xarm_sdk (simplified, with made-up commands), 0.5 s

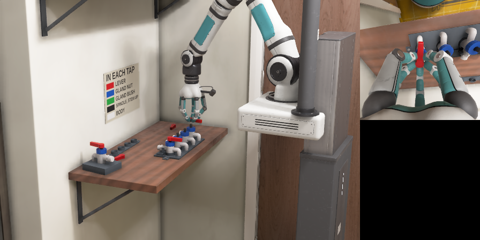R 492 -107 99, 0 -1 -100, 84 55 -1, 21, tips 0 -21 146, 19 -4 147, 10 13 146, -11 15 146, -16 -6 146. Base. Camera -485 1873 666, 45 -86 -25, -89 -46 0
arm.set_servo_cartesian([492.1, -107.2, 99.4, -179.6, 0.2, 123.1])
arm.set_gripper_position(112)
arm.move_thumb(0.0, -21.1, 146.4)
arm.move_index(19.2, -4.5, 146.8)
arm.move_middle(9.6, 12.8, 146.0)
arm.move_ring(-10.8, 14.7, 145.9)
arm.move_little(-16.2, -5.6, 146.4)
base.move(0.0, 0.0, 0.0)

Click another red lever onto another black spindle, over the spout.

arm.set_servo_cartesian([493.6, -103.4, 94.7, -179.8, 0.2, 129.0])
arm.set_gripper_position(33)
arm.move_thumb(0.0, -12.2, 141.8)
arm.move_index(5.2, -6.5, 139.8)
arm.move_middle(1.9, 4.7, 140.0)
arm.move_ring(-5.8, 5.7, 139.9)
arm.move_little(-5.0, 0.1, 140.2)
